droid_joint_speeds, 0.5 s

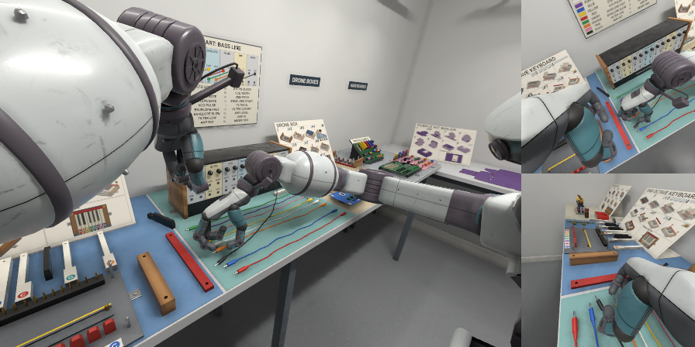R joints 111 24 -72 103 83 -65 27, 663 174 25, -30 16 -94, 57 82 -5, 13, tips 24 34 133, 26 82 135, 9 54 93. L joints 146 69 -81 119 96 -88 54, 619 263 240, -22 -16 -96, -98 6 21, 8, tips 24 -38 133, 26 -79 135, 8 -54 93. Torso joints 282. Base. Camera 226 441 450, 70 -62 -36, -64 -76 7

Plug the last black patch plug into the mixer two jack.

[-0.01, 0.02, -0.07, 0.09, -0.14, 0.06, 0.18, 0.89, 0.000, 0.000, 0.000, 0.000, 0.000, 0.000, 0.000, 0.000, 0.000, 0.00, 0.00, 0.00, 0.00, 0.00, 0.00, 0.00, 0.93, 0.000, 0.000, 0.000, 0.000, 0.000, 0.000, 0.000, 0.000, 0.000, -0.002, 0.000, 0.000, 0.000]
